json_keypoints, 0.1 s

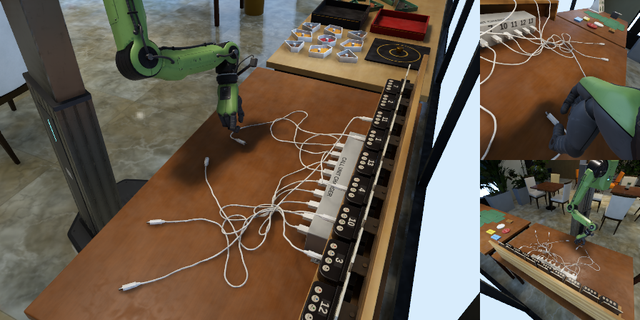R 266 -421 850, 25 -14 -96, -81 -57 -13, 10, tips 17 29 106, 18 65 108, 6 44 74, -10 40 66. Base. Camera -367 -1137 1536, 50 57 -65, 75 -66 1
{"arm": {"points": [236.1, -403.7, 965.3, 278.2, -412.1, 852.2, 253.6, -429.3, 848.4], "thumb": [17.3, 29.0, 106.2], "index": [17.6, 65.1, 107.7], "middle": [6.1, 43.5, 74.3], "ring": [-9.9, 40.0, 66.0]}, "base": [0.0, 0.0, 0.000]}

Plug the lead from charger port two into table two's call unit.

{"arm": {"points": [238.1, -393.8, 969.3, 270.0, -409.8, 853.8, 243.1, -423.2, 852.1], "index": [17.6, 65.1, 107.8], "middle": [6.0, 43.7, 74.1], "ring": [-9.9, 40.0, 66.3]}}
